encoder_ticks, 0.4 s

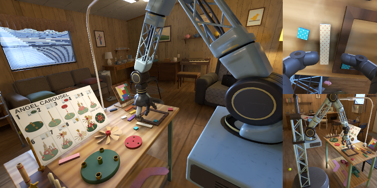R joints 10 30 4 127 -12 22 82, 569 -73 59, 1 -5 -100, 20 -98 5, 40, tips 0 -33 158, 30 124 158, 0 30 160, -30 124 158. Torso joints 472. Base. Camera 91 484 493, 62 -71 -35, -77 -64 -7
2163,2390,2091,3491,1916,2304,2984,40,0,-33,158,30,124,158,0,30,160,-30,124,158,472,0,0,2048

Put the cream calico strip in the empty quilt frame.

2147,2420,2090,3477,1913,2292,2991,40,0,-33,158,30,124,158,0,31,160,-30,124,158,472,0,0,2048
